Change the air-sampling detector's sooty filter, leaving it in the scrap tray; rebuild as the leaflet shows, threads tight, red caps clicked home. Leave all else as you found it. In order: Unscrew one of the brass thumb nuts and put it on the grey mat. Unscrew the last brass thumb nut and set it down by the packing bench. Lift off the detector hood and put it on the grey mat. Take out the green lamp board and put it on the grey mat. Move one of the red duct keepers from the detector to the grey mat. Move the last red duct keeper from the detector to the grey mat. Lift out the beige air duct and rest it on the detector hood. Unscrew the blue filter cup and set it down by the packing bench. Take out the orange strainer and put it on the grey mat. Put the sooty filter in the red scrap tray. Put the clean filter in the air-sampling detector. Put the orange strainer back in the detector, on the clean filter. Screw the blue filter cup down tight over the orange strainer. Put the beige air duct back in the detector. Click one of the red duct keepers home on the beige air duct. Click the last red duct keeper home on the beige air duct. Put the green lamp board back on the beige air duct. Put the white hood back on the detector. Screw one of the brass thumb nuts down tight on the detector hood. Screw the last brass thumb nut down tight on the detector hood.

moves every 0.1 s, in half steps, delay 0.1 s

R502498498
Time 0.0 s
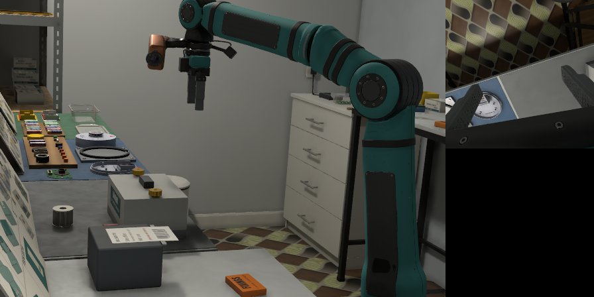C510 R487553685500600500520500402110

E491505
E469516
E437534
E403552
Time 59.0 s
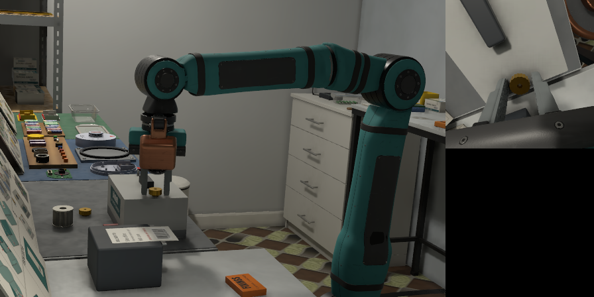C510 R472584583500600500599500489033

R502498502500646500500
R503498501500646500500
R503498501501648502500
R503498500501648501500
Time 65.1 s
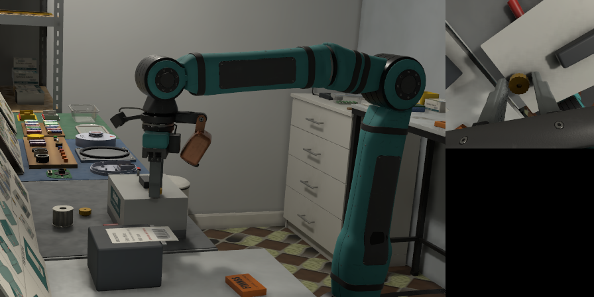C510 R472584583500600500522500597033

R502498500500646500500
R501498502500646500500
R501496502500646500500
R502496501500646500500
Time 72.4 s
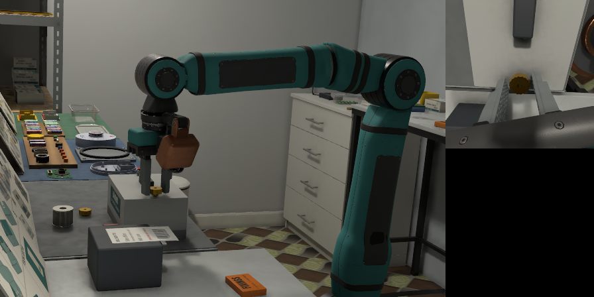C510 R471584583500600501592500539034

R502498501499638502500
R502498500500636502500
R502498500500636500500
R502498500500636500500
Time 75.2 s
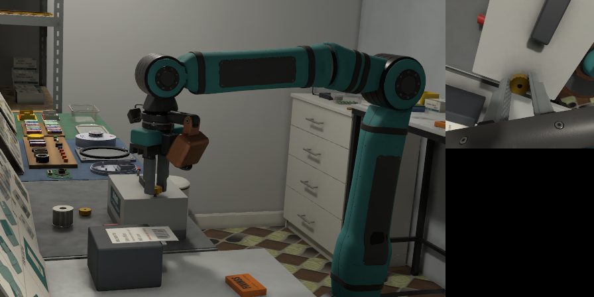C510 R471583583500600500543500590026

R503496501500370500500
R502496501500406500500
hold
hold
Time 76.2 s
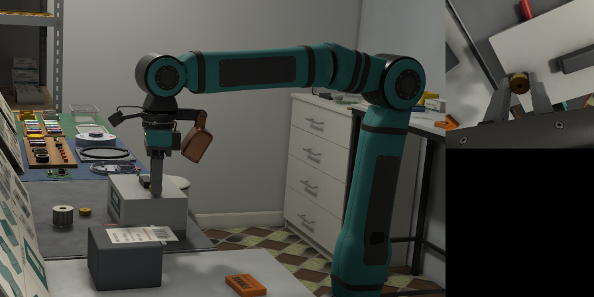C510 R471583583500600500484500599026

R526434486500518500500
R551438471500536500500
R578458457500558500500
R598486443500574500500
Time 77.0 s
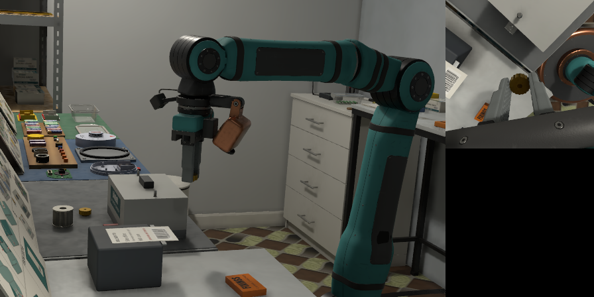C510 R493575570499600501541499591026

R537624479497528499500
R517624493
R506612498
R503590501
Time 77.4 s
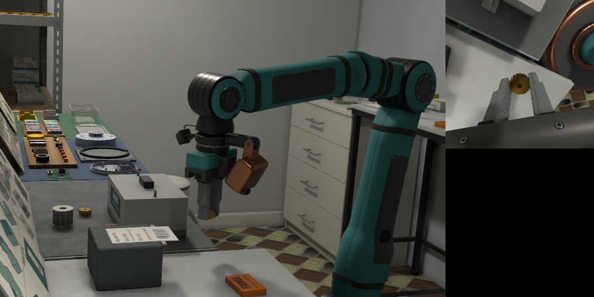C510 R499595566500600500555500583026

R503566501
R503544501
R503528501
R504516502
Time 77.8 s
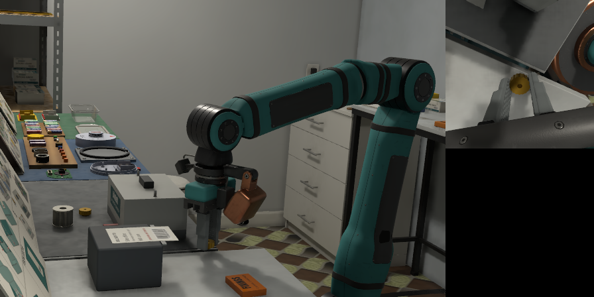C510 R499606566500600500555500583026

hold
hold
hold
hold
R501498502500500500510
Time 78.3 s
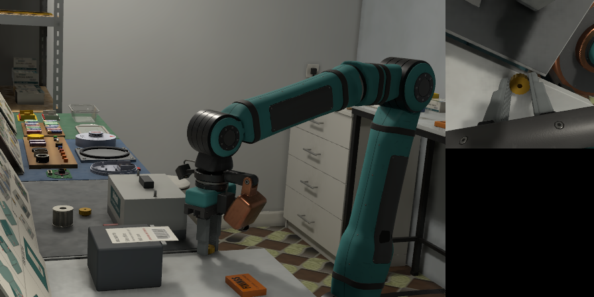C510 R499607566500600500555500583026

hold
hold
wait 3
R502480499
R502458499
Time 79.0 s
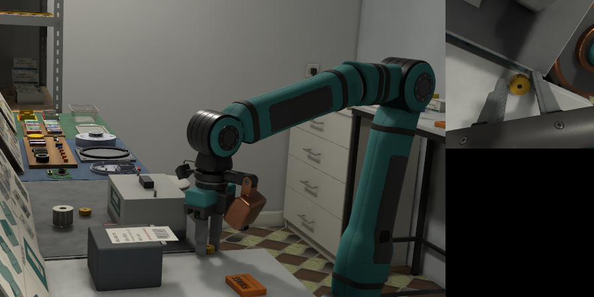C510 R499607566500600500555500583036

R503426501
R502400503
R494380509500504500500
R483374518500510500500
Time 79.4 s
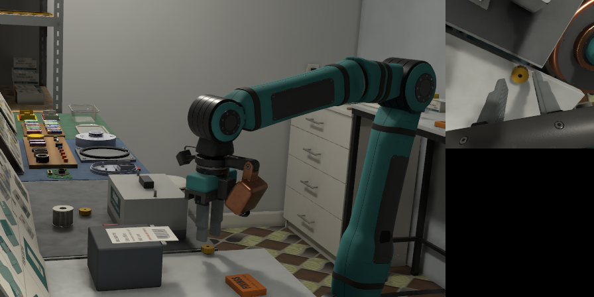C510 R499596566500600499555501583036

R465386541502520499500
R445406562502532499500
R427440583502542499500
R416466593500550500500
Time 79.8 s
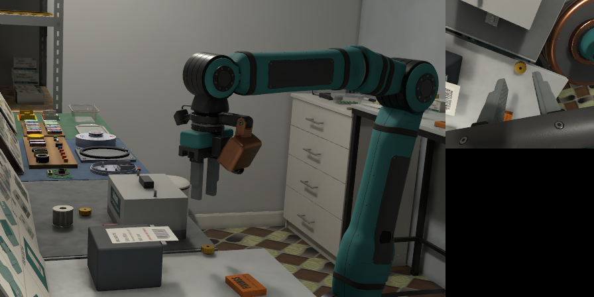C510 R493578573500600500565500576036

R410486601501552501500
R408494603501554501500
R410498600502552501500
R418500592502548501500
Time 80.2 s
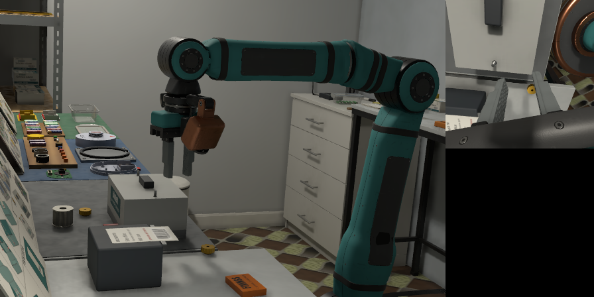C510 R478575588500600499584500554036

R430504579502540501500
R445508564502532501500
R464526543502522501500
R480540524
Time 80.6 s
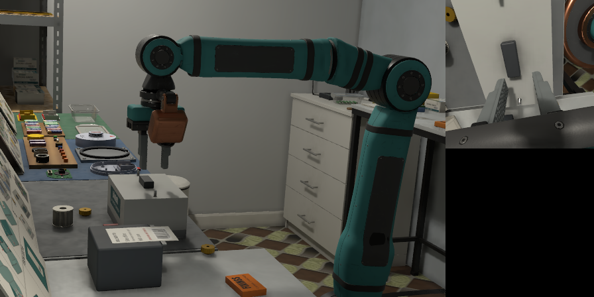C510 R467576601500600499594500534036

R492546510502506501500
R499542504
R501530503
R502520501
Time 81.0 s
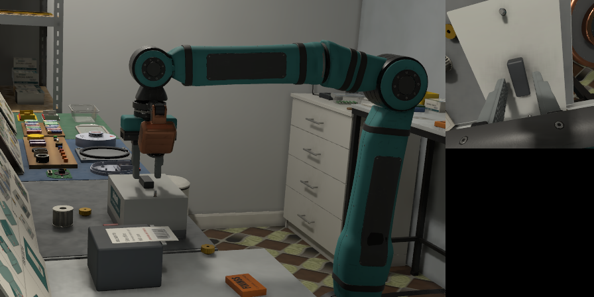C510 R465583603500600500595500530036

hold
R502504501499500502464
hold
hold
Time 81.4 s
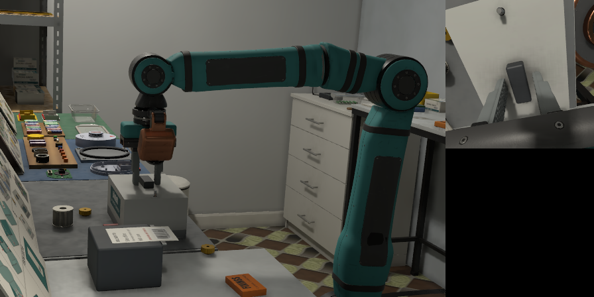C510 R465585603500600500595500530022

R502498501500500500500
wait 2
R502478501
R502454501
R502418501
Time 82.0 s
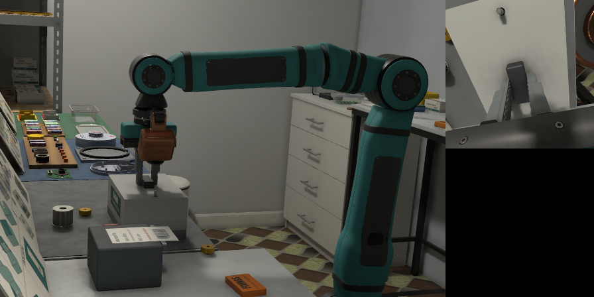C510 R465584603500600500595500530021

R502390501
R501374504500502500500
R496374511500510500500
R487398536500534500500
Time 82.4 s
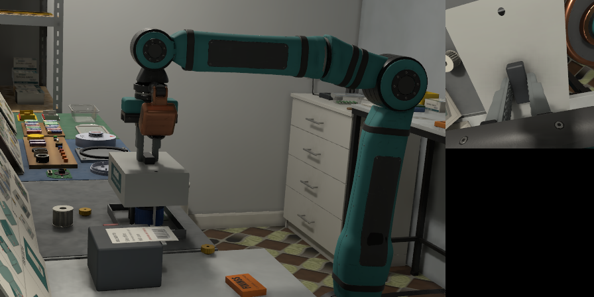C510 R465567603500600500595500530021

R476426564500562500500
R464458594500592500500
R458480613500610500500
R454492623502620500500
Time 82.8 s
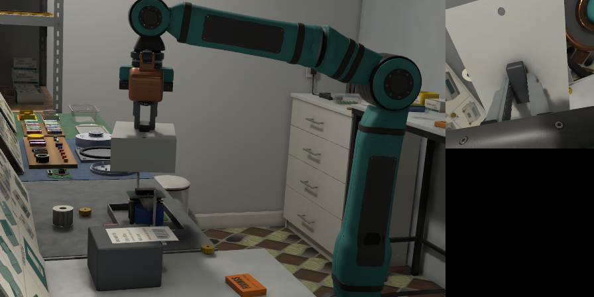C510 R461555614500600499600500494021

R452498626502624500500
R452508628502626499500
R454522625503622501500
R460554610501606502500
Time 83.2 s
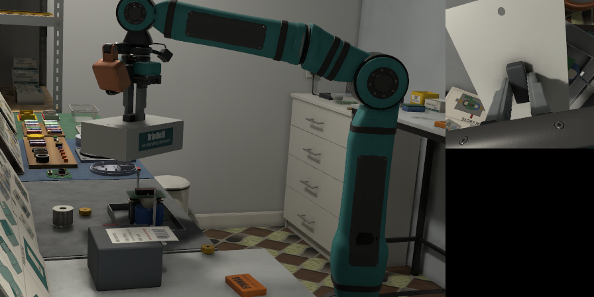C510 R452555634501600499572499430021

R468586589502584501500
R479614556502554501500
R491624529502530501500
R498616510
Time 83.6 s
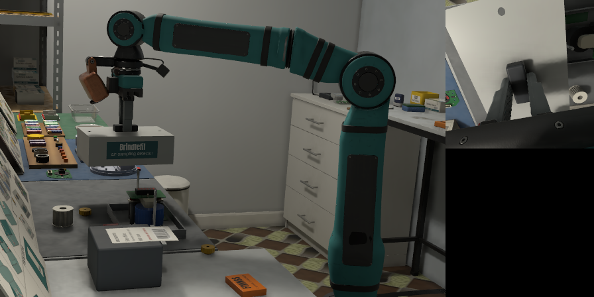C510 R447570648500600499533499406021

R502600501
R503576499
R503556499
R503536499
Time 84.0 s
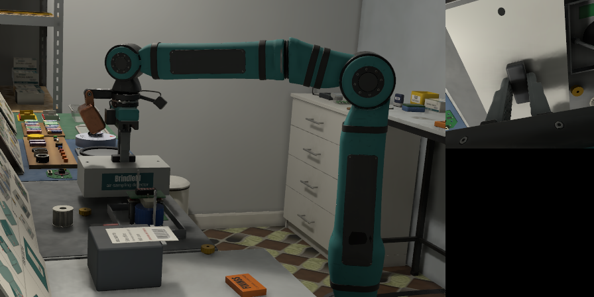C510 R447586649500600500530500405021

R503522499
hold
hold
hold
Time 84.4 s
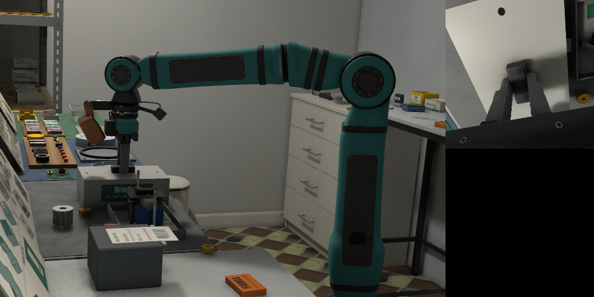C510 R447590649500600500531500405021

hold
R503498499500500500515
hold
hold
hold
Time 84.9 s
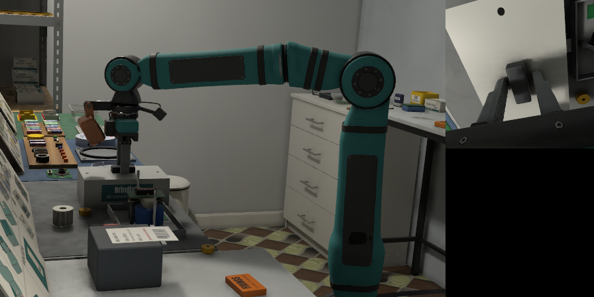C510 R447590648500600500531500405036

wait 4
R503498499
hold
hold
R503480499
R503460497500498500500
R506434487500488500500
R513422473500474500500
R523432444500448500500
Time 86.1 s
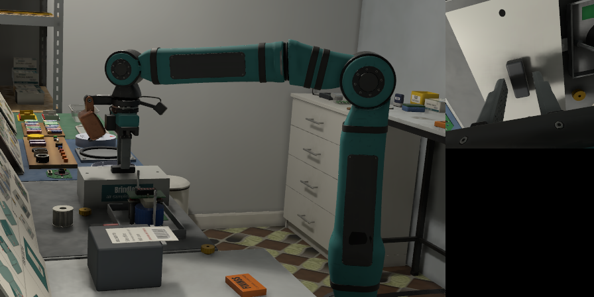C510 R447584648500600500534500406036

R535454419500422500520
R543478399500402500500
R548490388500390500500
R548496384500386500500
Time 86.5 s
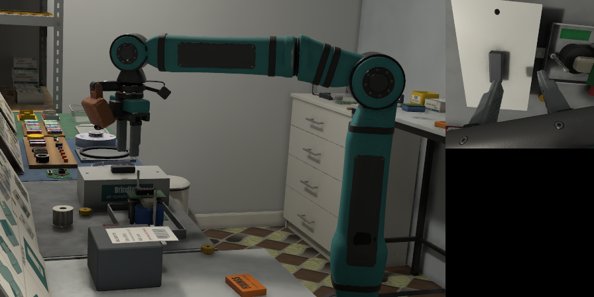C510 R452576635500600501570500429056

R549498383500384500500
R548498386499388498500
R545500393497394499500
R539502407498408498500
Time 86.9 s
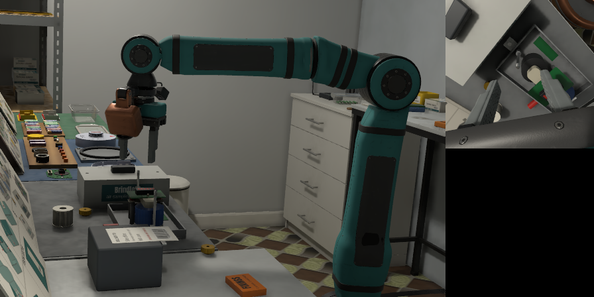C510 R460576616500600501599500486056

R533506425498424500500
R523514447498448500500
R516520468498470500500
R508520484498486500500
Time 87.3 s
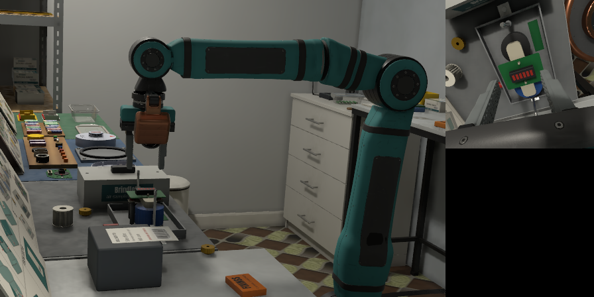C510 R465578604500600500596500527056

R504516495
R503508499500498500500
hold
hold
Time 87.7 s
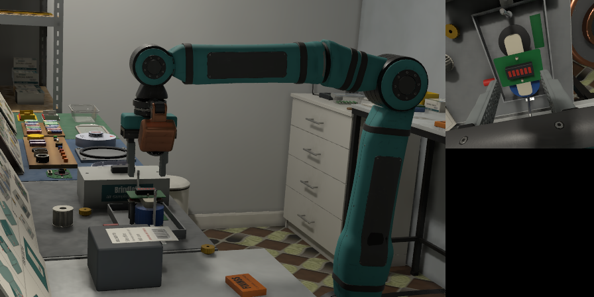C510 R465580603500600500595500531056

hold
R502510501
R502522501
R502534501
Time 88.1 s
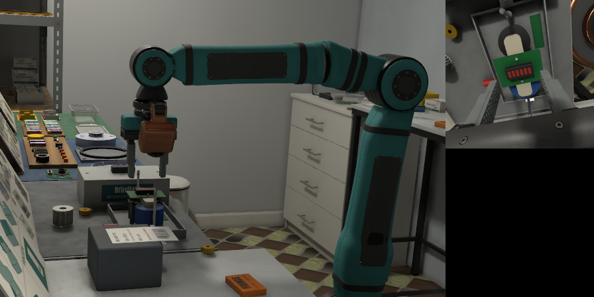C510 R465582603500600500595500531056

R502538501
R502534501
R502526501
R502518501
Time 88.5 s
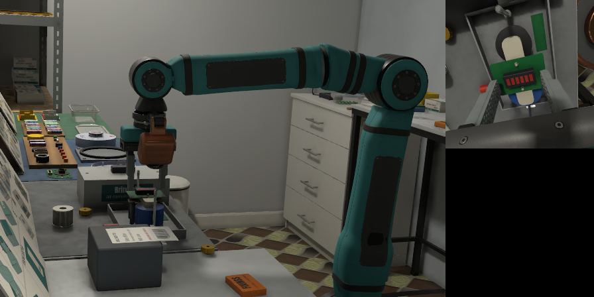C510 R465588603500600500595500531056

R502512501
hold
R502502501
hold
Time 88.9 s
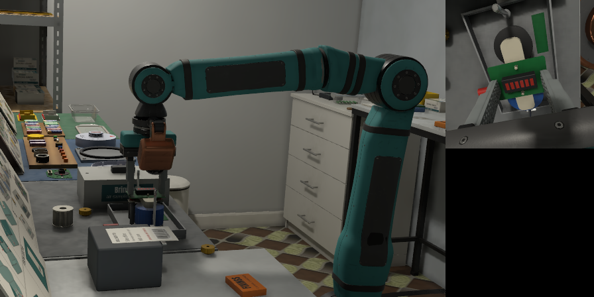C510 R465590603500600500595500531056

R502498501500500500460
R502498501500500500460
R502498501500500500460
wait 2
R502498501500500500460
R502498501500500500490
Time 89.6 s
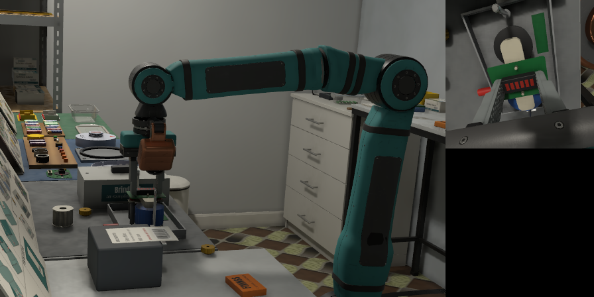C510 R465590603500600500595500531043

R502498501500500500490
R502498501500500500490
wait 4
R502478501
R501458498500504500500
R494428486500520500500
R484416470500544500500
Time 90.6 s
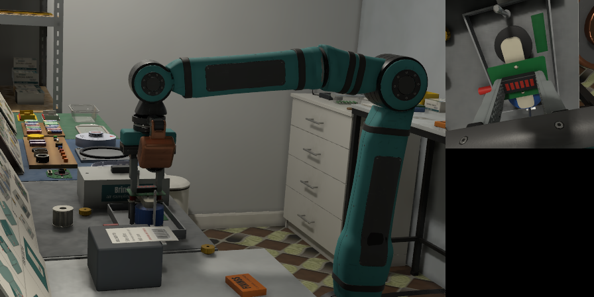C510 R465586602500600500596500529043

R471430448500574500500
R462456430500598500500
R456482419500614500500
R454494414498622502500
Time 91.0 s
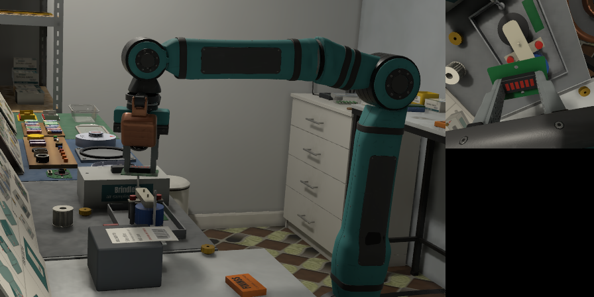C510 R460576594500600501599500488043

R455500413498624502500
R455508415499624503500
R458536418498616501500
R461568427499604501500
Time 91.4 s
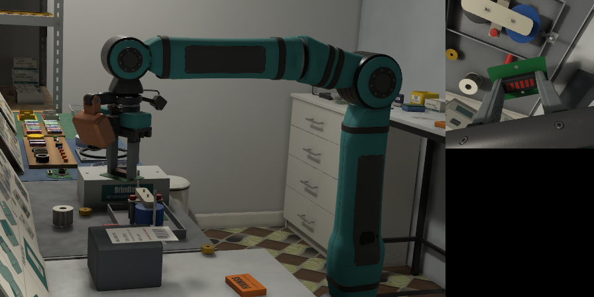C510 R452576580500600501568500427043

R472600448500576500500
R486614469500546500500
R495612487
R499596497
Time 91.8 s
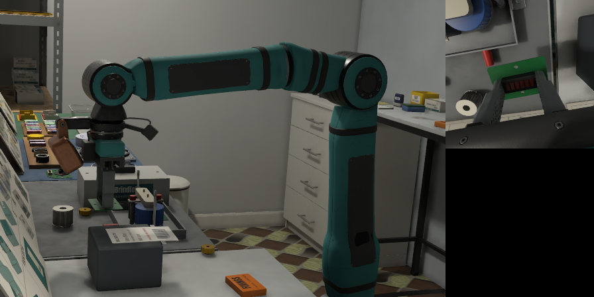C510 R448593571501600501532500405043

R502572501499502502500
R502552501
R502534501
R501522503
